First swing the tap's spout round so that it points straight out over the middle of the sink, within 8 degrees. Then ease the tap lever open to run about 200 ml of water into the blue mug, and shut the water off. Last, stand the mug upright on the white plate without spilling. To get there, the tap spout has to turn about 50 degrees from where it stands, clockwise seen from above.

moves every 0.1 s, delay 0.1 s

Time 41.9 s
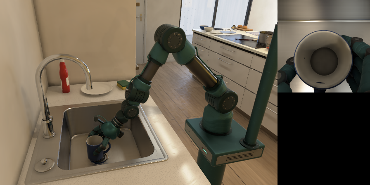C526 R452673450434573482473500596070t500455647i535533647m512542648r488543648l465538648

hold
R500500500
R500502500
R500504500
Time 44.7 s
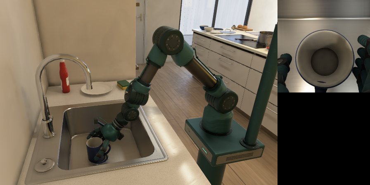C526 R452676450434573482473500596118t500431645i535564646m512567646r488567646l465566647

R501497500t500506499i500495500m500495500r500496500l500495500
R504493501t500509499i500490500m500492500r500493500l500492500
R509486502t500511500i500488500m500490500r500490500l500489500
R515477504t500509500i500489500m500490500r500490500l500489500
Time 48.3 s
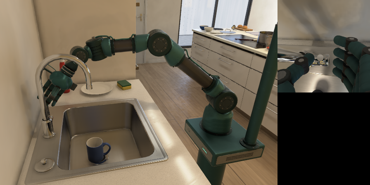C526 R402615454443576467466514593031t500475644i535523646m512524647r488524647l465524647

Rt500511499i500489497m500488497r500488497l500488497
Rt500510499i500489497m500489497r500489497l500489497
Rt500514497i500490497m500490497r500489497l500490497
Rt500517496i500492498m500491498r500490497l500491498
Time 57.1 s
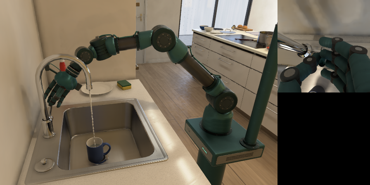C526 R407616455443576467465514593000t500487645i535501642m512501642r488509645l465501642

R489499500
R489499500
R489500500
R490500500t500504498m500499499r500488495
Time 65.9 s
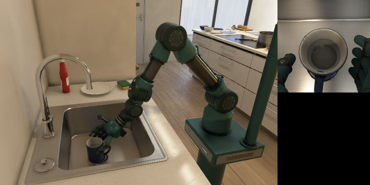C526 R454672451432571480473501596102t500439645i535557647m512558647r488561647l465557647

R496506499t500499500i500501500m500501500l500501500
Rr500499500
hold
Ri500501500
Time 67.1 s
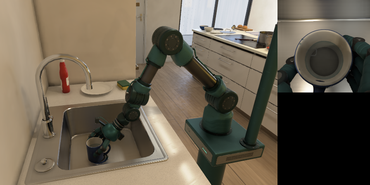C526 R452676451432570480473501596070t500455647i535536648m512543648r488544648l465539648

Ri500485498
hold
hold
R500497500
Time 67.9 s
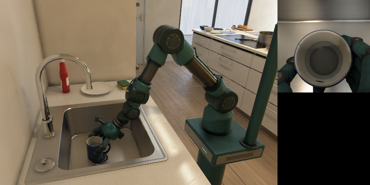C526 R452673451432571480473501596070t500454647i535534648m512542648r488543648l465537648

R500461505
R499459508500501500500
R498459512500502500500
R498458516500502500500
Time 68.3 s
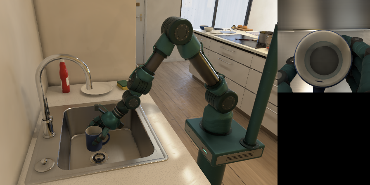C526 R451658453431570481474500597070t500454647i535534648m512542648r488543648l465537648

R498460520500503500500
R497460525500504500500
R497461527500504500500
R497463531500505500500
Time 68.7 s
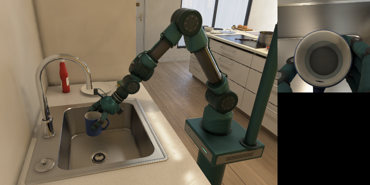C526 R450642461431570484478501598070t500454647i535534648m512542648r488543648l465537648

R497465533500505500500
R496468536500505499500
R495472538501505499500
R494476541500506500500
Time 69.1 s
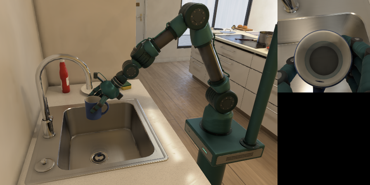C526 R449628474430571489485501599070t500454647i535534648m512542648r488543648l465537648

R495482543500506500500
R494486545500506500500
R494490546500506500500
R494495546500506500500
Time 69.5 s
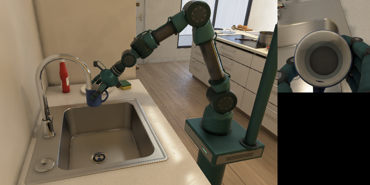C526 R446620492430571495493501600070t500454647i535534648m512542648r488543648l465537648

R494497546501506500500
R494498547501506500500
R494498546500506500500
R494498547500506500500
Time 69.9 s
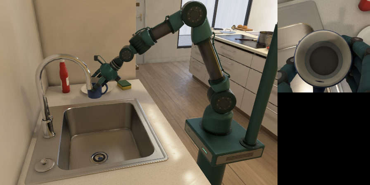C526 R444619511430571501501500600070t500454647i535534648m512542648r488543648l465537648

R494498546500506500500
R493498547500506500500
R494498546500506500500
R494498547500506500500
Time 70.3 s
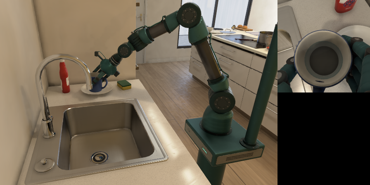C526 R441619530430571506510501600070t500454647i535534648m512542648r488543648l465537648

R494498545500506500500
R494502543501505500500
R495508539501505500500
R497514528
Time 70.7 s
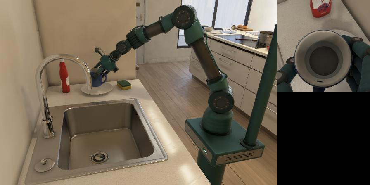C526 R438619549431571512517500598070t500454647i535534648m512542648r488543648l465537648

R498519517500502500500
R499517507
R500512502500501500500
hold
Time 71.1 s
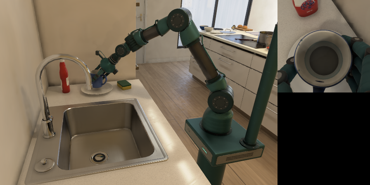C526 R437626557432572514520500598070t500454647i535534648m512542648r488543648l465537648

hold
R500499500
hold
hold
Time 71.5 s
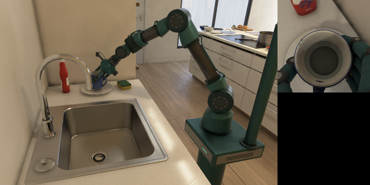C526 R437627557432571515521500598070t500454647i535534648m512542648r488543648l465537648

hold
R500501500
R500503500
R501504500
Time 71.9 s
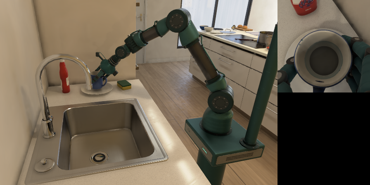C526 R437628557431571515521500598070t500454647i535534648m512542648r488543648l465537648

R501504500
R501505500
R500505500
R500505500
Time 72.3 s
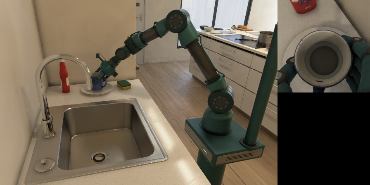C526 R437630558432571515521500598070t500454647i535534648m512542648r488543648l465537648

R500505500
R501505500
R501499500
hold
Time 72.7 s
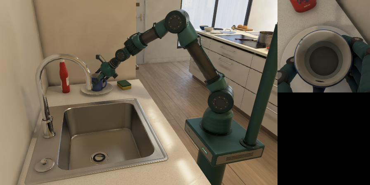C526 R436631558431571515521500598070t500454647i535534648m512542648r488543648l465537648

hold
hold
hold
hold
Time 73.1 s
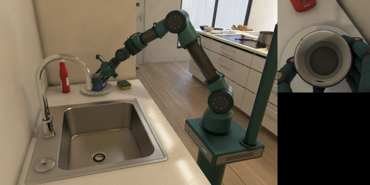C526 R437631558432572515521500598070t500454647i535534648m512542648r488543648l465537648

Rt500494500i500515500m500513500r500511500l500515500
Rt500481498m500516499r500516499
Rt500476495i500516500m500516498r500516498l500516499
R500501500t500476494i500516499m500514498r500514498l500516498
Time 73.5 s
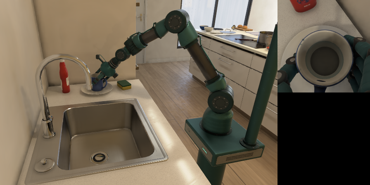C526 R437631558432571515521500598082t500451647i535543648m512551648r488551648l465546648

Rt500486497i500514498
Ri500512499m500506500r500506500l500508500
Rt500496500i500508499m500503500l500506500
Ri500506499l500504500
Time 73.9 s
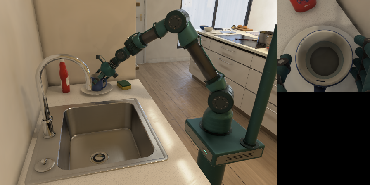C526 R437631558432571515521500598115t500431644i535560647m512564647r488565647l465562647

Rt500501501
Rt500502501i500502500
hold
hold
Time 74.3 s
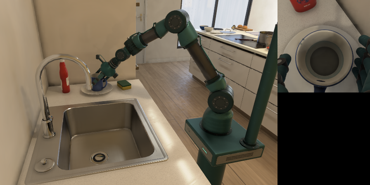C526 R437631558432571515521500598117t500431644i535566646m512566647r488566647l465565647

hold
R503496499t500498500i500502500m500502500r500502500l500503500
R506490498
R511482497m500502500
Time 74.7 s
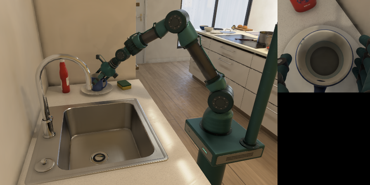C526 R437631557432571515521500598117t500431644i535567647m512566647r488567647l465566647

R515476497
R519471496
R521469496
R523469495500499500500
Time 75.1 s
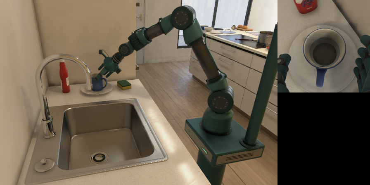C526 R443622556431571515521500598121t500429644i535568647m512568647r488568647l465568647

R526468495
R530467493499498499500
R532466492499497499500
R531470494
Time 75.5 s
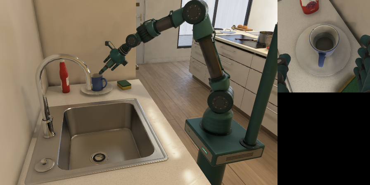C526 R454608554431571513520500598121t500429644i535568647m512568647r488568647l465568647

R527474494500498500500
R519482496
R512488497500499500500
R506495499
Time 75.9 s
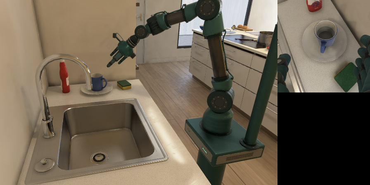C526 R464598551431571512517501599121t500429644i535568647m512568647r488568647l465568647

hold
hold
hold
hold
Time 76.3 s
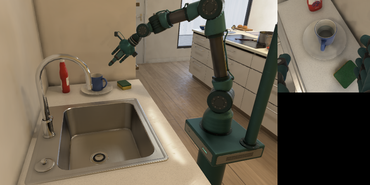C526 R466596551431571511517501599121t500429644i535568647m512568647r488568647l465568647

R500500500
hold
hold
hold
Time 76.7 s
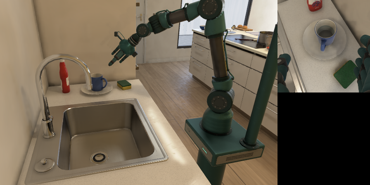C526 R466596551431571511517501599121t500429644i535568647m512568647r488568647l465568647

hold
hold
hold
hold
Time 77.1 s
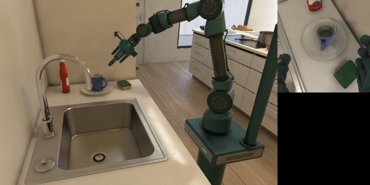C526 R466596551431571511517501599121t500429644i535568647m512568647r488568647l465568647

hold
hold
hold
hold
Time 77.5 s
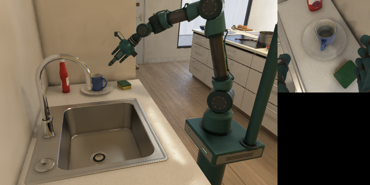C526 R466596551431571511517501599121t500429644i535568647m512568647r488568647l465568647

done
